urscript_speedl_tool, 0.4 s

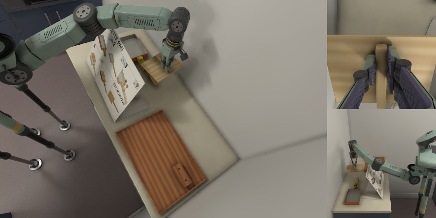R 126 637 550, 0 100 0, -73 0 -69, 15. Base. Camera 824, 15 89 44, 99 -17 0

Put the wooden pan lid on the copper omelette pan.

speedl(in_tool([-0.217, -0.084, -0.031, -0.01, 0.00, -1.01]), a=5)
rq_move(255)
set_base([0.000, 0.000, 0.000])
